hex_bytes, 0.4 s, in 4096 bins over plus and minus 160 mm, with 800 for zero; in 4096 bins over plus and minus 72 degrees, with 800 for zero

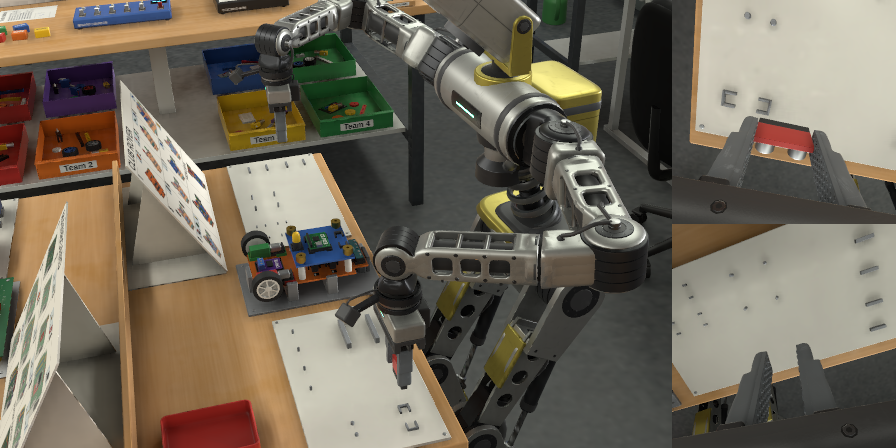R -156 797 1674, 0 100 0, -14 0 99, 23. L 54 878 1000, 0 100 0, -24 0 97, 45. Base. Camera 948, -2 53 85, 100 5 0

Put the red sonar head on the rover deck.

800800800800800800CAD803CA170C80380580FAEE800800800
